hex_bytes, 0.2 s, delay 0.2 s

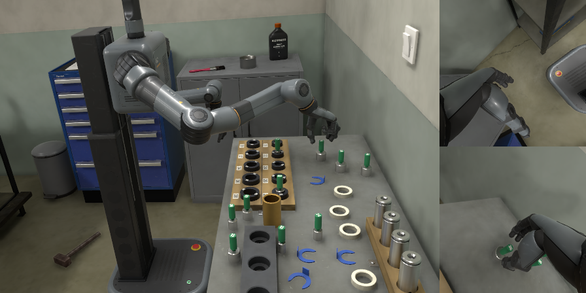R 311 608 1321, 0 100 -1, 96 0 28, 49, tips 17 14 124, 26 79 125, 6 79 125, -13 40 67. L -108 767 1816, -61 78 14, -78 -62 1, 96, tips 17 13 122, 29 -106 123, 6 -107 125, -18 -107 121. Base. Camera 1543, -3 42 91, 100 8 0

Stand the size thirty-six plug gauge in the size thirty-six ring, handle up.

8017F7844800800800A2080181C8007FD7E18008007DD800800800800800800800800800800000800800800800800800800800800800800800800800800
